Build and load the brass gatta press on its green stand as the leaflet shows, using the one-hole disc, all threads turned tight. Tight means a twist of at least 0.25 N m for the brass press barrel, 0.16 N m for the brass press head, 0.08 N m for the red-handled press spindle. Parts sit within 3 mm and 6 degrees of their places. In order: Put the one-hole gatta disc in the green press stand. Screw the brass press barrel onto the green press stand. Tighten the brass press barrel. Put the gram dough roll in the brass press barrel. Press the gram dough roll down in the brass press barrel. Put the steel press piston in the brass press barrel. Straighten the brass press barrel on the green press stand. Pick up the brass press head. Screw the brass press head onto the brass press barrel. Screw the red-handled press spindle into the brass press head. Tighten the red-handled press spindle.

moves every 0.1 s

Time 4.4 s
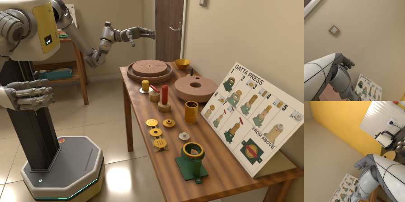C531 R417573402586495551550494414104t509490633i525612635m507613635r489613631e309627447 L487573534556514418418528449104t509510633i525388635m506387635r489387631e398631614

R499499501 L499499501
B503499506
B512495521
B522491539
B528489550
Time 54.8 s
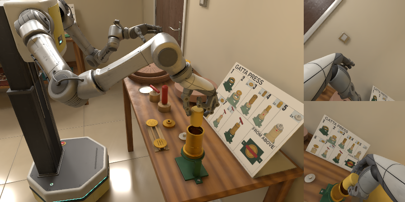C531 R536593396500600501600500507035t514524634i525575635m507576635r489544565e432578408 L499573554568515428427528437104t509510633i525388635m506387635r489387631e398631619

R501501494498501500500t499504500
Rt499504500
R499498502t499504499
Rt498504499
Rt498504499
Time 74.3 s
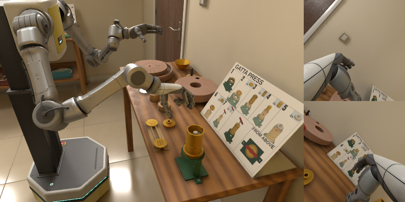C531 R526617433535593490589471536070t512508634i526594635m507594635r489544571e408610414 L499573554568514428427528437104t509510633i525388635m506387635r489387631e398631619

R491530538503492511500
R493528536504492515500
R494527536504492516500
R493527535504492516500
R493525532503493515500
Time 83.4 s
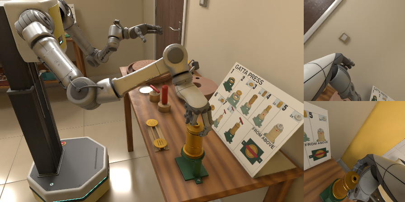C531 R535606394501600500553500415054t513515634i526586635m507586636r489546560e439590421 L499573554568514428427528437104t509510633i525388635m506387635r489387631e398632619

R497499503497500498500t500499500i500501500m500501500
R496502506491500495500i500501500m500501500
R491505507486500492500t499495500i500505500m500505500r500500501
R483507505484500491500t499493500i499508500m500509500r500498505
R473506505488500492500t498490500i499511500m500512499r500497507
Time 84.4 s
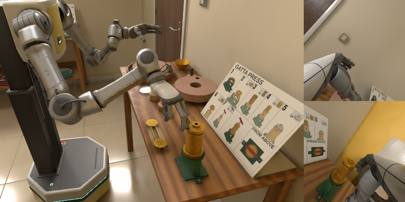C531 R520608406515596478549473417088t510501634i517610633m506601635r489543570e423605419 L499573554568514428427528437104t509510633i525388635m506387635r489387631e398631619

R534501529i508492503r500500501
R544502513i509500501
R538501492i504501500
R525501472i501499500m501508501
R506499462m500509501
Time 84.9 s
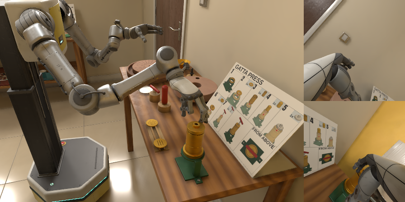C531 R538609410514597478551474418081t510501634i527601636m509596635r489543571e436600426 L500573555568515428428528437104t509510633i525388635m506387635r489387631e398631619

R486499463m498509501e485495481
R470498471m497502500
R463498482m496497500
R463497498i498496500m497496500
R465498518i497491501m499496500
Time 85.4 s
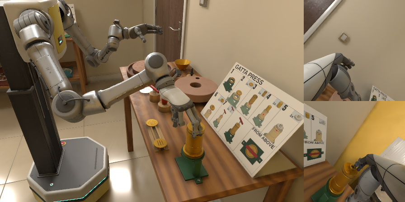C531 R525609397514597479551474418089t510501634i526608634m506604636r489543571e424602417 L499573554568515428427528437104t509510633i525388635m506387635r489387631e398631619

R479499533i499489501
R500499540i501489501e511506513
R520499536i502493501e525498517
R532499527i504500501e531493519
R536499511i503503500e531489516
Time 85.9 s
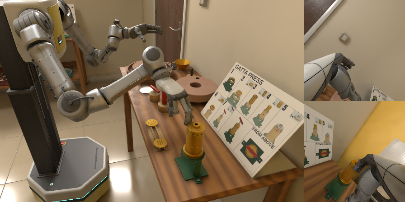C531 R526609413514597478550474418079t510501634i524596636m505596635r489543571e429604423 L499573555568514428428528437104t509510633i525388635m506387635r489387631e398631619

R537500492i502504500m502505500
R527501475i500504499m501509500
R509501462m500512501
R489500460m498511501
R472499466m497504500
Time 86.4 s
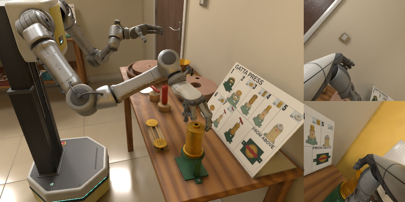C531 R538610404514597478552474418085t510501634i525600635m510605635r489543571e434599422 L500573555568515428427528437104t509510633i525388635m506387635r489387631e398632619

R463498482m497498500e471506481
R459498498m499496500e469509485
R465498516i499493502m499496500
R477498533i500491502m500496500
R497498541i502491502
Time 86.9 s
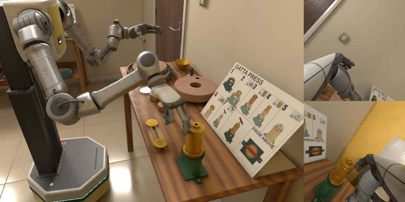C531 R519609402515597478550474417086t510501634i522603635m507602635r489543571e421604417 L499573554568514428427528437104t509510633i525388635m506387635r489387631e398631619

R518499538i503493501
R534500527i503498500
R540501514i502502500e534488517
R540499499t500502500i501500500m502502501e530483511
R537500482t501506500i500497500m501501501
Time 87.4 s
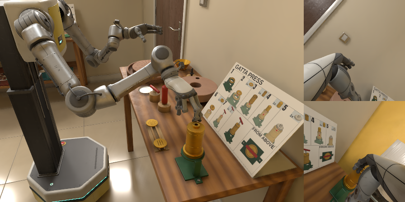C531 R534609414514597478551474418078t511501634i526598636m507593635r489543571e435601426 L499573555568514428428528437104t509510633i525388635m506387635r489387631e398631619

R524497467504499502500t501509500i500498499m500498500
R506493457510499505500t501504500i500498500
R491489458514500507500t501504500i500497500
R484490469515500508500t500506500m500497500r500500499
R485492483512500506500t501516499i499492500m500492499r500500497
